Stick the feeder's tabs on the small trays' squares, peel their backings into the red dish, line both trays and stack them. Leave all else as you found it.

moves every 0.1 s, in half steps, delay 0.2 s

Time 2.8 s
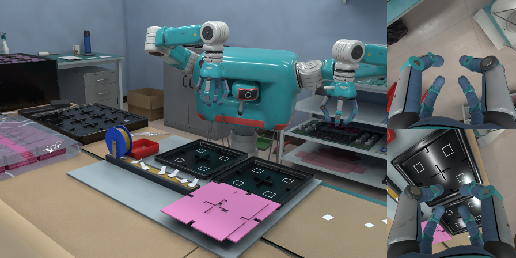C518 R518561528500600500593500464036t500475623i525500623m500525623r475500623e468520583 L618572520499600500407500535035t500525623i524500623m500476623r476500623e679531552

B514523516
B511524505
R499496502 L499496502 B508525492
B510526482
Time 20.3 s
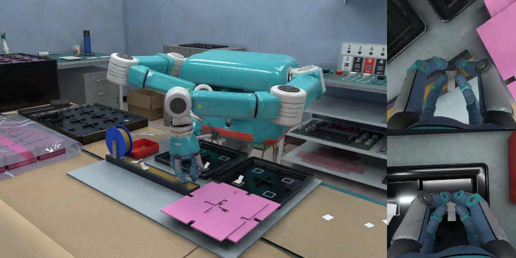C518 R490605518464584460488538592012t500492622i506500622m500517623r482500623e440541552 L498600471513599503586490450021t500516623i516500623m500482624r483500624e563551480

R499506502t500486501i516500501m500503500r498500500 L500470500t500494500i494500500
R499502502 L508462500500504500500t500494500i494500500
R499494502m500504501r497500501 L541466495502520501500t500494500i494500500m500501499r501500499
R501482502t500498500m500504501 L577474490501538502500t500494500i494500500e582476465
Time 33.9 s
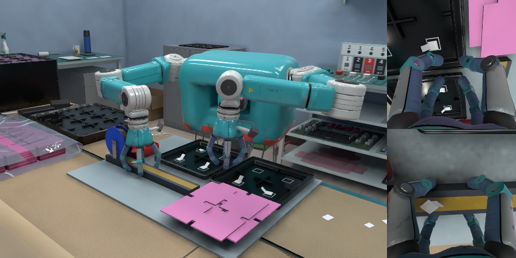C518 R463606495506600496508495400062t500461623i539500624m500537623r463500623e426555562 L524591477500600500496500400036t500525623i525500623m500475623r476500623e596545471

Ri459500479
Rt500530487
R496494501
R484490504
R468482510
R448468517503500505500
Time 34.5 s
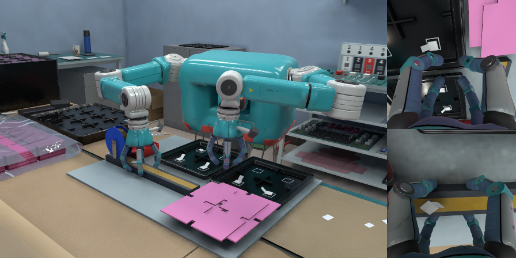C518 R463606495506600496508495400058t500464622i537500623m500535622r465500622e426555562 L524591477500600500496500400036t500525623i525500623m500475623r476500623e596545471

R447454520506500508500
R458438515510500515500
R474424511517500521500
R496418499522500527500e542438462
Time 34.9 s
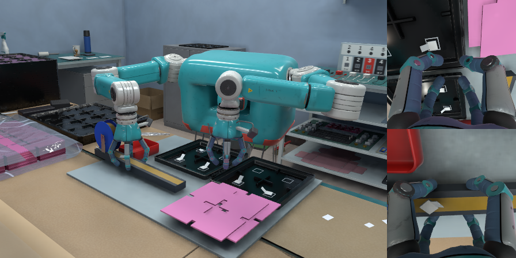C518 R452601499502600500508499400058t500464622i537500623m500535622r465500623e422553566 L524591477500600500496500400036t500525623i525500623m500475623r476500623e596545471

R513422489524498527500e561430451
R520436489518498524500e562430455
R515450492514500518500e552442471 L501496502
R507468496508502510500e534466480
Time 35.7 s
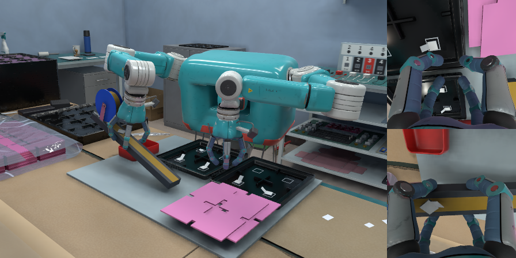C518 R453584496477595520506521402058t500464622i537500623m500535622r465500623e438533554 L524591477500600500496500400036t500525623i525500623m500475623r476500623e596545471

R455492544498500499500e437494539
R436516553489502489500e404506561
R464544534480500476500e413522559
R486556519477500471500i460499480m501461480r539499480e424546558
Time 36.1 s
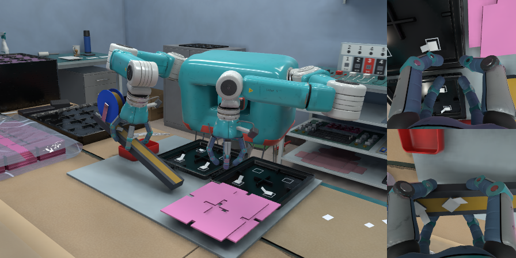C518 R452585497478596518506519402058t500464622i537500623m500535622r465500623e440532553 L524591477500600500496500400036t500525623i525500623m500475623r476500623e596544471

R489552516476502473500i460499480m501461480r539499480e438552551
R498544508479500478500i460499480m501461480r539499480e458544538
R516532494484500483500i460499480m501461480r539499480e480532519
R540516482492500490500i460499480m501461480r539499480e507522491
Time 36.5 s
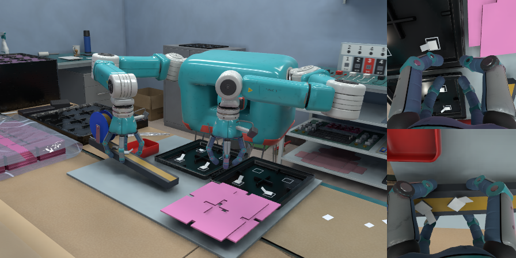C518 R449599500499600501508501400058t500464622i537500623m500535622r465500623e423541566 L524591477500600500496500400036t500525623i525500623m500475623r476500623e596544471

R557504481i460499480m501461480r539499480e527508470
R561498484i460499480m501461480r539499480e532500467
R548498491i460498480m501461480r539498480e526500474
R526496497i460498480m501461480r539498480e514502485
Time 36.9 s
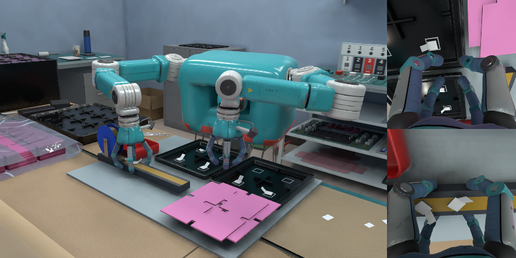C518 R458605496506600496508495400058t500464622i537500623m500535622r465500623e423547565 L524591477500600500496500400036t500525623i525500623m500475623r476500623e596545471

Ri460498480m501461480r539498480e505498495
Ri460498480m501461480r539498480
Ri460498480m501461480r539498480
R497488503i460498480m501461480r539498480
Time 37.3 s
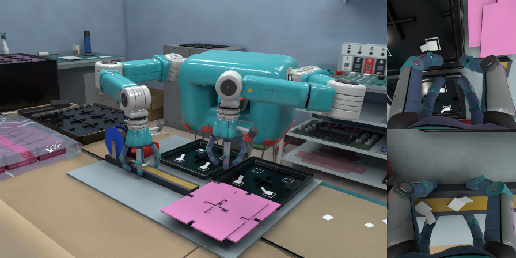C518 R463606495505600496508495400058t500464622i537500623m500535622r465500623e426548562 L524591477500600500496500400036t500525623i525500623m500475623r476500623e596544471

R485482508i460498480m501461480r539498480
R470474512i460498480m501461480r539498480
R456466517503500505500i460498480m501461480r539498480
R451456520508500510500i460498480m501461480r539498480
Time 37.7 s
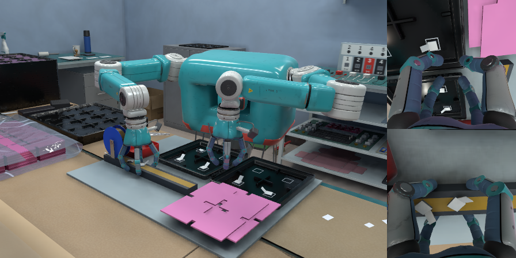C518 R460605496506600496508496400058t500464622i537500623m500535622r465500623e425547562 L524591477500600500496500400036t500525623i525500623m500475623r476500623e596544471

R460444518512500516500i460498480m501461480r539498480
R472434513517500521500i460498480m501461480r539498480
R496428501522500527500i460498480m501461480r539498480
R513428489524500527500i460498480m501461480r539498480e563452453
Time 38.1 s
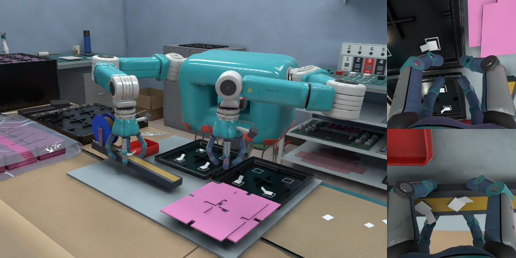C518 R450597499497600502508503400058t500464622i537500623m500535622r465500623e423543565 L524591477500600500496500400036t500525623i525500623m500475623r476500623e596544471

R520438487518498524500i460498480m501461480r539498480e562460457
R515452492514500518500i460498480m501461480r539498480e548478470
R509468496509500511500i460498480m501461480r539498480e530486481
R512480493i460498480m501461480r539498480e522490487
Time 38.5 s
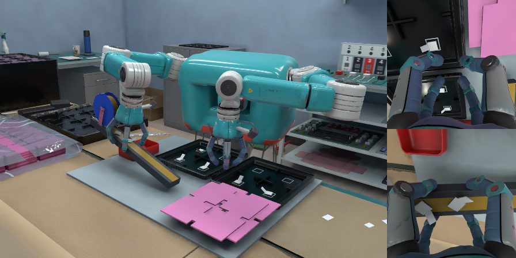C518 R452585498480597517507518402058t500464622i537500623m500535622r465500623e434534557 L524591477500600500496500400036t500525623i525500623m500475623r476500623e596545471

R540486469i460498480m501461480r539498480e549502472
R558488454i460498480m501461480r539498480e577502455
R517488490i460498480m501461480r539498480e520498489
R455492542498500499500i460497480m501461480r539498480e438494537
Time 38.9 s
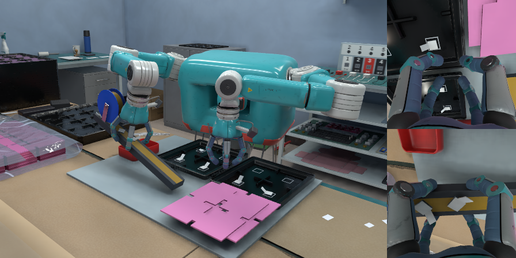C518 R457584493478595520506521403058t500464622i537500623m500535622r465500623e441533552 L524591477500600500496500400036t500525623i525500623m500475623r476500623e596544471

R437518555489502489500i459497480m501461480r539497480e402510560
R465544536480500476500i460497480m501461480r539497480e408530564
R486554519477500471500i460497480m501461480r539497480e426536558
R487554515476502473500i460497480m501461480r539497480e439540554
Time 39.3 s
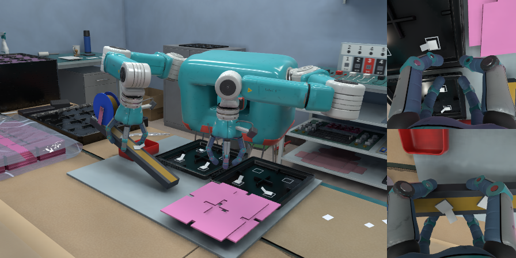C518 R451588499483598514507516401058t500464622i537500623m500535622r465500623e434534556 L524591477500600500496500400036t500525623i525500623m500475623r476500623e596545471

R498544506479500478500i460497480m501461480r539497480e457540542
R516532494484500483500i460497480m501461480r539497480e480534519
R540516482492500490500i460497480m502461480r539497479e507520491
R557502481i460497480m502461480r539497479e527504470
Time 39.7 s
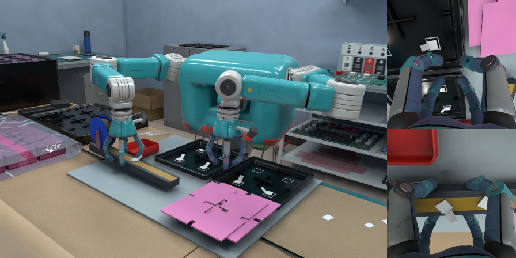C518 R449602500503600498508498400058t500464622i537500623m500535622r465500623e421544567 L524591477500600500496500400036t500525623i525500623m500475623r476500623e596544471

R560498485i460497480m502461480r539497479e532498465
R546498490i460497480m502461480r539497480e526500474
R526496497i460497480m502461480r539497480e514502487
Ri460497480m502461480r539497480e506500493
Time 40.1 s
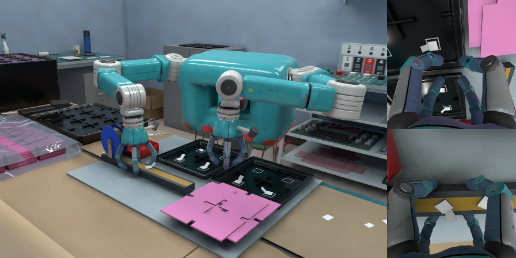C518 R461605496506600496508495400058t500464622i537500623m500535622r465500623e424547563 L524591477500600500496500400036t500525623i525500623m500475623r476500623e596544471

Ri460497480m502461480r539497480
Ri460497480m502461480r539497480
R499488504i460497480m502461480r539497480
R486482506i460497480m502461480r539497480
R470474512i460497480m502461480r539497480
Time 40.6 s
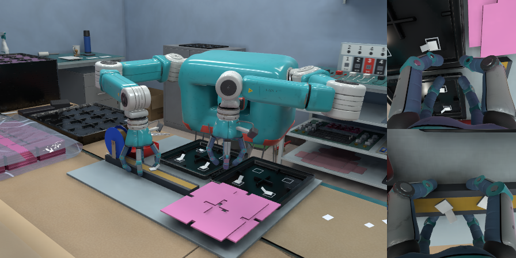C518 R463606495505600496508496400058t500464622i537500623m500535622r465500623e426548562 L524591477500600500496500400036t500525623i525500623m500475623r476500623e596545471

R456464517503500505500i460497480m502461480r539497479
R451456520508500510500i460497480m502462480r539497479
R458444515512500516500i460497480m502462480r539497479
R472436513517500521500i460497480m502462481r539497480e518456486
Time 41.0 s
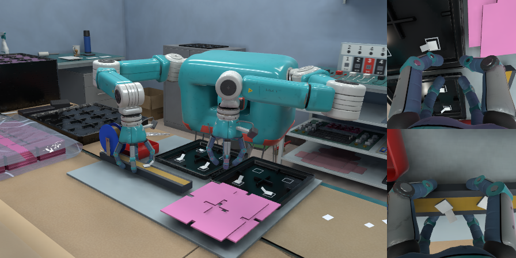C518 R456603497504600497508496400058t500464622i537500623m500535622r465500623e423546565 L524591477500600500496500400036t500525623i525500623m500475623r476500623e596545471

R496428501522500527500i460497480m502462481r539497480e546450463
R513426491524500527500i460497480m502462481r539497480e563452451
R520438487521500522500i460497480m502462481r539497480e564464456
R515452490514500518500t500529488i459497480m502462481r539497480e551478466
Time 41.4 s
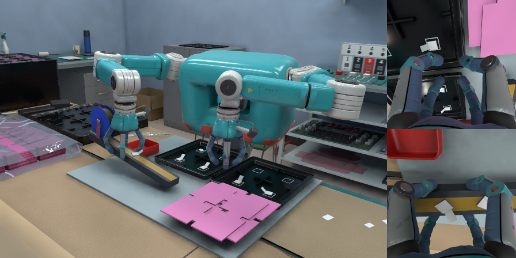C518 R449592499490599509507509401058t500464622i537500623m500535622r465500623e427538562 L524591477500600500496500400036t500525623i525500623m500475623r476500623e596544471

R509468496507500512500i459497480m502462481r539497480e528484483
R512482495i459497480m502462481r539497480e520492489
R538486469i459497480m502462481r539497480e549500472
R558490454i459497480m502462481r539497480e573502460
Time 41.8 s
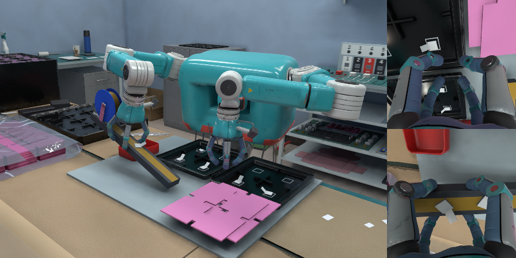C518 R452584497477595519506521402058t500464622i537500623m500535622r465500623e437533555 L524591477500600500496500400036t500525623i525500623m500475623r476500623e596545471

R514500495495498495500i460497480m502462481r539497480e498500501
R447516550489500489500i459497480m502462481r539497480
R430536559483502481500m500461479
R466550534478500473500
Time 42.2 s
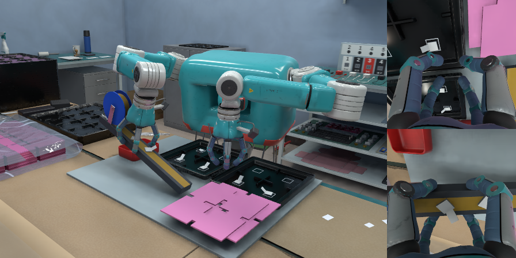C518 R459585492479596518507520402058t500464622i537500623m500535622r465500623e444533551 L525591476499600500496500400036t500525623i525500623m500475623r476500623e596545471

R500558508475500470500
R510560501475500470500
R534538491484500481500
R557510481
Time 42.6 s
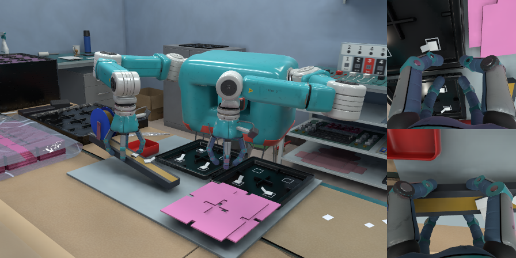C518 R450597499497600503508503400058t500464622i537500623m500535622r465500623e423542565 L524591477500600500496500400036t500525623i525500623m500475623r476500623e596545471

R563496482e529502471
R548498491e525498476
R524496496e513498489
Re505496497
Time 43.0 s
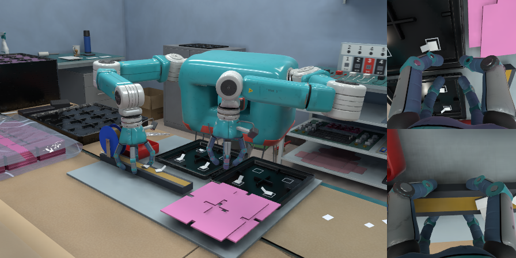C518 R460605496506600496508496400058t500464622i537500623m500535622r465500623e425548563 L524591477500600500496500400036t500525623i525500623m500475623r476500623e596545471

hold
hold
R501498502498500499500t500523492i468500487m500469487r531500487
Rt500508498i488500497m500489497r512500497
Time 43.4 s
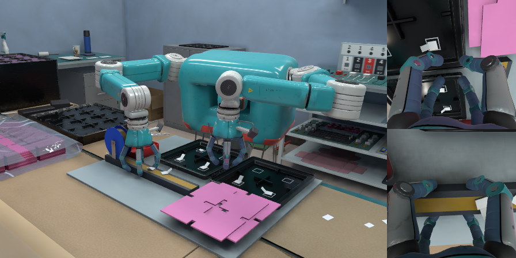C518 R462606495505600496508496400058t500464622i537500623m500535622r465500623e426548562 L524591477500600500496500400036t500525623i525500623m500475623r476500623e596544471

Rt500499500i501500500m500501500r499500500
Rt500498500i502500500m500502500r498500500
Rt500497500i503500500m500503500r497500500
Rt500497500i503500500m500503500r497500500
Rt500496500i504500500m500505500r495500500
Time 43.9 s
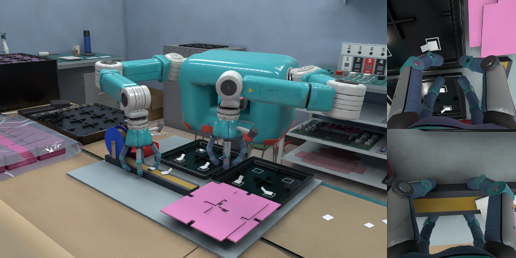C518 R463606495506600495508495400064t500461623i540500623m500538623r462500623e426548562 L524591477500600500496500400036t500525623i525500623m500475623r476500623e596544471

Rt500496500m500505500r495500500
Rt500499500i502500500
Rm500501500r499500500
R501494502 L498496501500496500500
R501484502 L484498504501482498500
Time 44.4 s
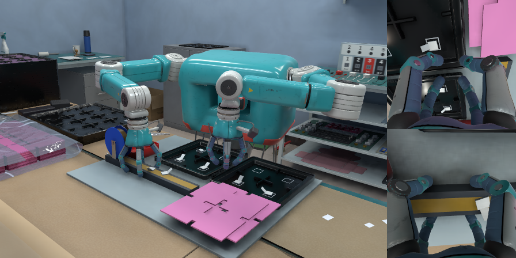C518 R463606495506600495508495400073t500457623i543500623m500543623r457500623e426548562 L524591477500600500496500400036t500525623i525500623m500475623r476500623e596544471

R500472500 L468498510502462499500
R500458500 L446500514502438499500
R500448500 L429500518503420497500
R499450502 L420500519504410495500
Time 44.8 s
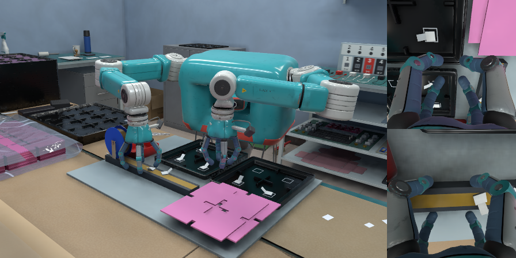C518 R463602495505600495508495400072t500457623i543500623m500543623r457500623e426546562 L519591478500600502516502401036t500525623i525500623m500475623r476500623e592545471

R501456504t500504500i496500500m500496500r504500500e502472499 L420502519504408493500
R506440510502500501500t500505500i495500500m500495500r505500500 L420502519502408492500
R508424523503500503500 L420500519502408492500e416494535
R518424555t500501500i499500500m500499500r501500500 L419500521502408492500e420492540
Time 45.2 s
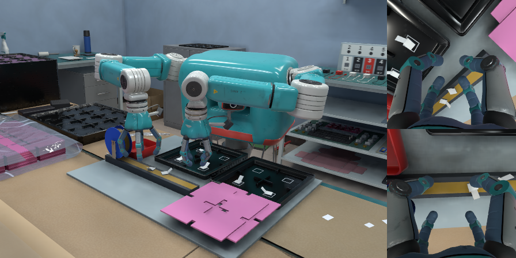C518 R463592496505600496508495400069t500459623i542500623m500541623r459500623e426541562 L501592482503600506574502433036t500525623i525500623m500475623r476500623e575546475

R530440585501500502500t500507499i489500498m500489498r511500498 L420500519501408490500
R536468603503500503500t500502500i498500500m500498500r502500500 L420502519501410490500
R537496608503500503500t500507499i490500498m500490498r510500498 L424502518501414490500
R533532598503500503500t500498501i503500501m500503501r497500501e474504532 L440500515498430491500
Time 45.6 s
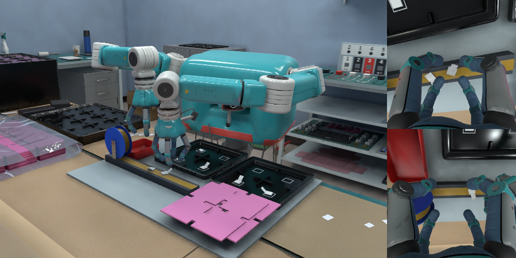C518 R467578509503600497508497400057t500464622i535500622m500535622r465500622e423532567 L483593486504599510600496496036t500525623i525500623m500475623r476500623e556545484

R529556583503500503500e482514520 L460498510498450493500
R519560551504500501500 L481498503499474498500
R509550521504500501500 L494498500500492500500
R502530507 L500498500
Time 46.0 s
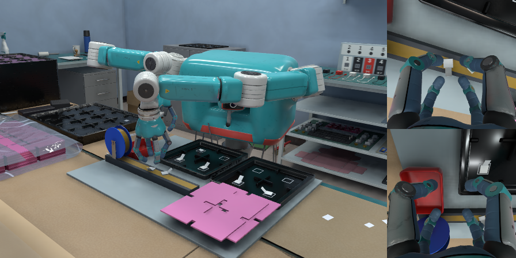C518 R474586529500600499508499400057t500464623i535500623m500535623r465500623e417532575 L472593489505599513590490542036t500525623i525500623m500475623r476500623e540544497

hold
hold
hold
hold
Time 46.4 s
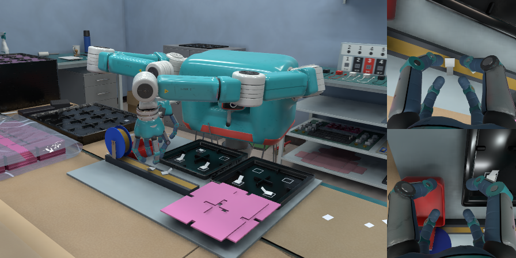C518 R474592530500600501508501400059t500463623i537500623m500536623r464500623e417536574 L471593489505599513590490543036t500525623i525500623m500475623r476500623e539544499

hold
L501524513
L503546519t500496500i495500500m500503500r505500500
L502536515500498500500i494500500m500504500
L502512507t500496501r506500500
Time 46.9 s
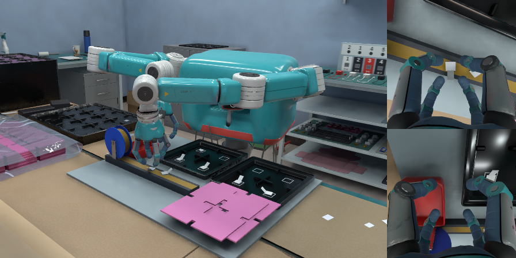C518 R474592530500600501508501400059t500463623i537500623m500536623r464500623e417536574 L471597490505599513590490542036t500525623i525500623m500475623r476500623e540546498

L501502504t500495500i494500499m500504500r506500499
Lt500495500i494500500m500504500r506500500
Lt500494500i495500500m500504501r506500500
L499500504t500495500i495500500m500504500
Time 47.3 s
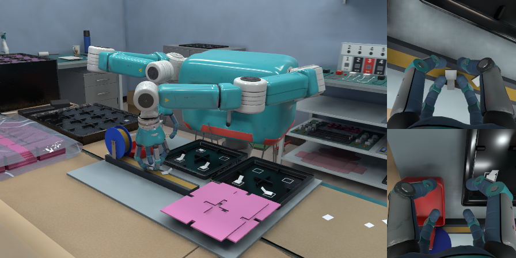C518 R474592530500600501508501400059t500463623i537500623m500536623r464500623e417536574 L472601491505599513589490544026t500519623i518500623m500479623r480500623e541548497

L499496504t500495500i494500500m500505500r507500499
L498488506t500495500i494500500m500506500r508500499
L501472502t500495500i494500500m500501500r502500499
L508460502t500495500i494500500m500501499
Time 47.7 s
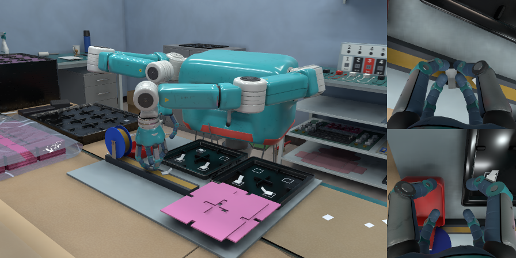C518 R474592530500600501508501400059t500463623i537500623m500536623r464500623e417536574 L472600491505599513590490543017t500513623i513500624m500482624r483500624e540548497

L534468505499504502500t500495499i494500499
L564480507499510502500t500495500i494500500e571490432
L593486509500512500500i496500499m500503499r502500499e591492426
L610486514501514498500t500497498i493500496m500508497r507500497e602496431
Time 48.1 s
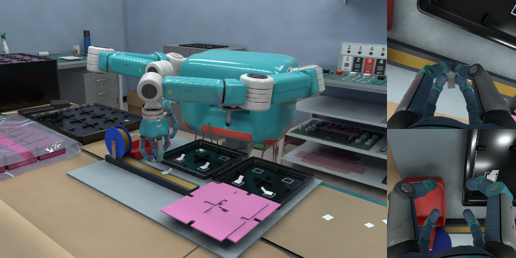C518 R474592530500600500508500400059t500463623i537500623m500536623r464500623e417536574 L476594492504599512591491541013t500508623i507500624m500481624r483500624e544546493

L618486516502516501500t500497497e606500440
L622490517502516501500e609502449
L622494517501516498500e606502461
L620498515501516498500e601502472
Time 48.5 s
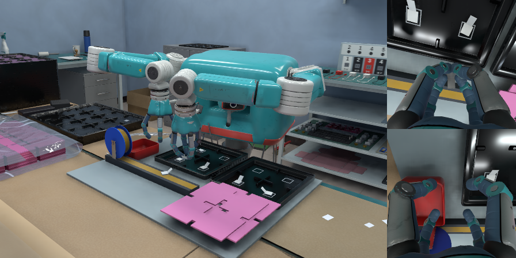C518 R474592530500600500508500400059t500463623i537500623m500536623r464500623e416536574 L501592495505599512595491531012t500507623i506500624m500482624r484500624e566544478

L620502515501516498500i495500497
L622508517500516500500
L618514516502516501500t500498498
L614518515502516499500i495500497
